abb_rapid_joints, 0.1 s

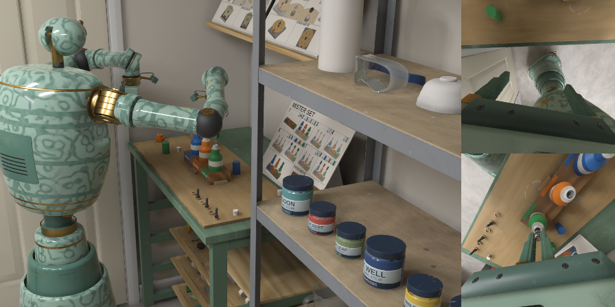R joints 68 76 -48 113 -139 131 59, 410 -404 185, 1 1 -100, 95 31 1, 11. L joints 107 -4 -81 99 140 -119 95, 327 -94 231, 0 0 -100, -76 -64 0, 110. Torso joints 321. Base. Camera -1301 -1531 873, 80 49 -35, 53 -85 0
T_ROB_R: MoveAbsJ [67.8,75.9,-47.5,113.2,-139.0,131.3,58.6], vmax, fine, tool0;
T_ROB_R: g_MoveTo 11.2;
T_ROB_L: MoveAbsJ [106.6,-4.3,-81.4,99.4,140.4,-118.6,95.1], vmax, fine, tool0;
T_ROB_L: g_MoveTo 110.0;
Set_torso [321.2];
Set_base [0.0,0.0,0.0];

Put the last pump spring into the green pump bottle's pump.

T_ROB_R: MoveAbsJ [66.8,76.0,-47.3,113.4,-138.7,130.2,59.4], vmax, fine, tool0;
T_ROB_R: g_MoveTo 7.1;
